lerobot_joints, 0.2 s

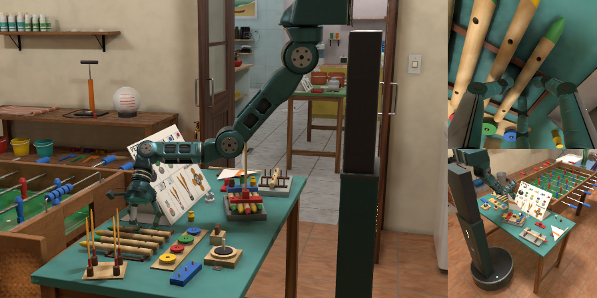R joints -15 33 57 39 -80 103, 538 195 29, -1 0 -100, -1 -100 0, 38, tips 0 -27 153, 24 14 152, -24 14 152. Torso joints 749. Base. Camera -168 1637 668, 28 -93 -23, -96 -29 -1
{"j1.pos": -15.2, "j2.pos": 32.7, "j3.pos": 57.3, "j4.pos": 38.9, "j5.pos": -80.1, "j6.pos": 102.5, "grip.pos": 26, "thumb_x.pos": 0.0, "thumb_y.pos": -26.6, "thumb_z.pos": 152.6, "index_x.pos": 24.0, "index_y.pos": 13.8, "index_z.pos": 152.2, "middle_x.pos": -23.8, "middle_y.pos": 13.8, "middle_z.pos": 152.5, "t1.pos": 749.1, "forward.pos": 0.0, "left.pos": 0.0, "turn_left.pos": 0.0}

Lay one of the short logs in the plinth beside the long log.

{"j1.pos": -15.2, "j2.pos": 32.7, "j3.pos": 57.2, "j4.pos": 38.9, "j5.pos": -80.1, "j6.pos": 102.5, "grip.pos": 21, "thumb_x.pos": 0.0, "thumb_y.pos": -21.6, "thumb_z.pos": 152.6, "index_x.pos": 20.0, "index_y.pos": 11.9, "index_z.pos": 152.3, "middle_x.pos": -19.8, "middle_y.pos": 11.8, "middle_z.pos": 152.4, "t1.pos": 749.1, "forward.pos": 0.0, "left.pos": 0.0, "turn_left.pos": 0.0}
